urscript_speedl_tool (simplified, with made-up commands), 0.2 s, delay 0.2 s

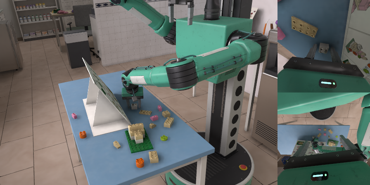R 179 177 1102, 0 100 0, 56 0 -83, 110. L -65 623 1143, 1 95 33, -100 0 2, 49. Base. Camera 645, -3 43 90, 100 6 0

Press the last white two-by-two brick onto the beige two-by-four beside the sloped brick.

right: speedl(in_tool([0.000, 0.000, 0.000, 0.00, 0.00, 0.00]), a=5)
right: rq_move(0)
left: speedl(in_tool([0.000, 0.000, 0.000, 0.00, 0.00, 0.00]), a=5)
left: rq_move(254)
set_base([0.000, 0.000, 0.00])
